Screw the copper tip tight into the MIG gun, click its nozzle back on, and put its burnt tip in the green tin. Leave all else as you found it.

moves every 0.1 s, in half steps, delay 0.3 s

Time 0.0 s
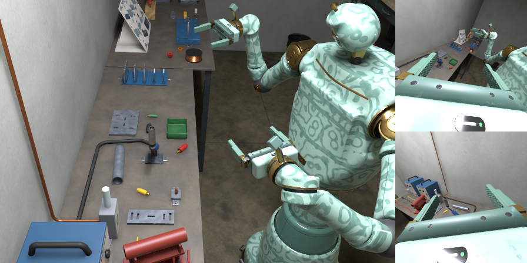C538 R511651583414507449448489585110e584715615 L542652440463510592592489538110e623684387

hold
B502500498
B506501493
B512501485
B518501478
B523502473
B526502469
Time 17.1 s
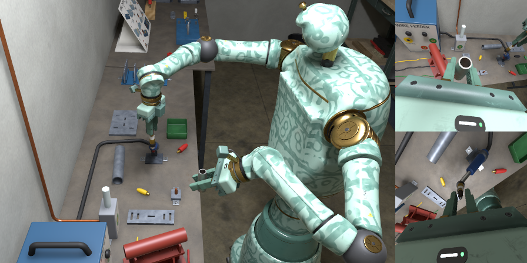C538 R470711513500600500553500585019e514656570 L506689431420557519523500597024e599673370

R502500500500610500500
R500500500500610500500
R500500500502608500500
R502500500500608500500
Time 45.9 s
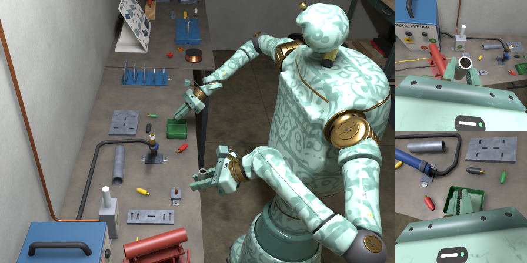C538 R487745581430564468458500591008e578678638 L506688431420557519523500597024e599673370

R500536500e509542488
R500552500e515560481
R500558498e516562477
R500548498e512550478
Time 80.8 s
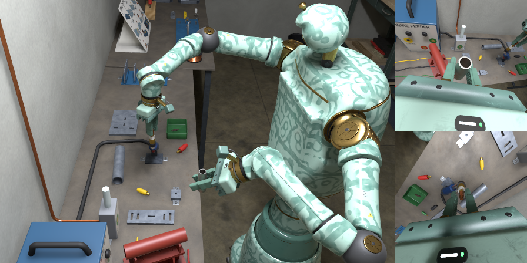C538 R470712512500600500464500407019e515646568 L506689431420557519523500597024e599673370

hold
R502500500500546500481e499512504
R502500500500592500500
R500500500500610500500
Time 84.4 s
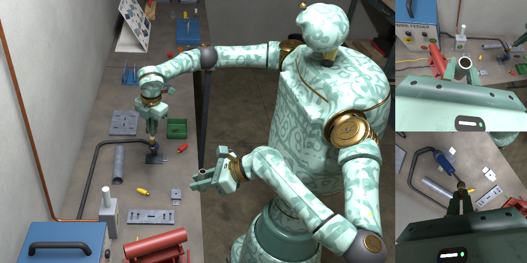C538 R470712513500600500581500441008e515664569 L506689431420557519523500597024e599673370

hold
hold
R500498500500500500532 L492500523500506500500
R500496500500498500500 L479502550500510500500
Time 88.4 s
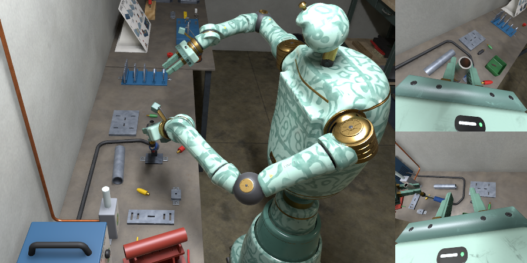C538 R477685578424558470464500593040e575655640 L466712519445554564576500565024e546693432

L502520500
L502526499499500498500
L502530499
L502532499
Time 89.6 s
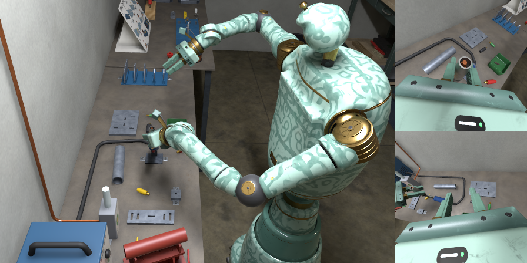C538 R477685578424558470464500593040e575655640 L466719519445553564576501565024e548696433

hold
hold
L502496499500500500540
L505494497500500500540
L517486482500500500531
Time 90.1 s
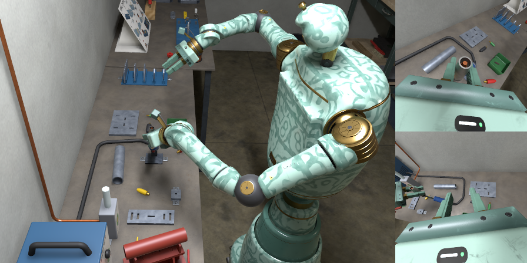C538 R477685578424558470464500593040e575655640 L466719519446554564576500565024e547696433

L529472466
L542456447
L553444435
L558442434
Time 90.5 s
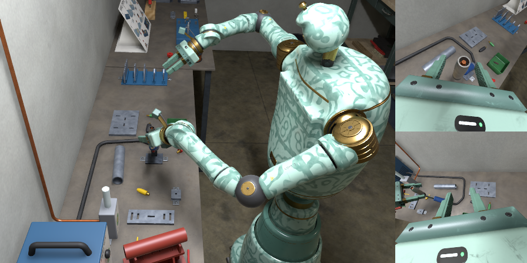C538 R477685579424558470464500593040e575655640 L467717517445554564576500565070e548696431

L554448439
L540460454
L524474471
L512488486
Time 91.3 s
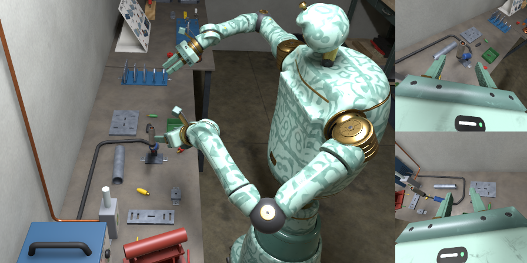C538 R477685578424558470464500593040e575655640 L484700498445554564576500565070e555692407

hold
hold
hold
hold
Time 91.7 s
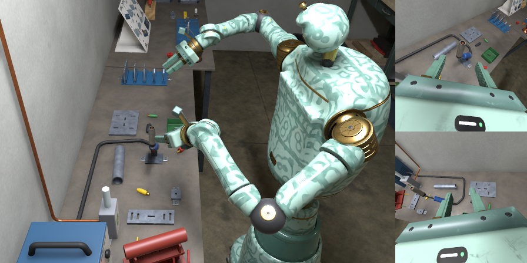C538 R477685578424558470464500593040e575655640 L484700498445554564576500565070e555692407

hold
hold
hold
hold
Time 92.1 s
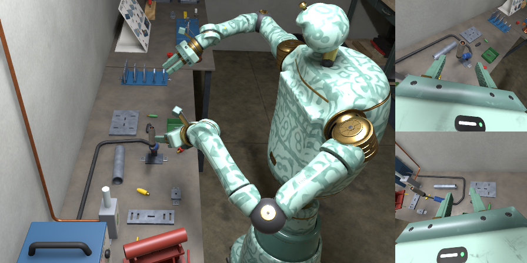C538 R477685578424558470464500593040e575655640 L484700498445554564576500565070e555692407

done
